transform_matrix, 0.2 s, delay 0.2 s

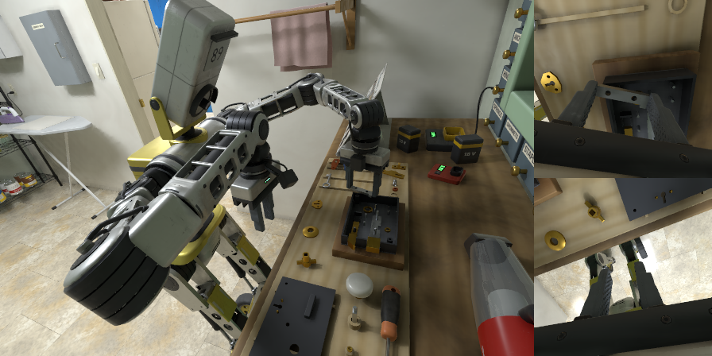R 294 -160 159, 0 0 -100, -22 -97 0, 30. L 487 84 91, 0 1 -100, 91 -41 -1, 63. Base. Camera 491 -573 539, -33 79 -52, 94 31 -14
right matrix: 0.975 -0.223 -0.001 0.294 -0.223 -0.975 0.002 -0.160 -0.002 -0.001 -1.000 0.159; gripper: 0.030
left matrix: 0.412 0.911 -0.005 0.487 0.911 -0.412 0.007 0.084 0.004 -0.007 -1.000 0.091; gripper: 0.063
base: 0.000 0.000 0.000

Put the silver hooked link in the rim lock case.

right matrix: 0.975 -0.221 0.000 0.294 -0.221 -0.975 0.001 -0.160 -0.001 -0.001 -1.000 0.160
left matrix: 0.942 0.335 0.004 0.495 0.335 -0.942 0.002 0.033 0.005 0.000 -1.000 0.090; gripper: 0.053
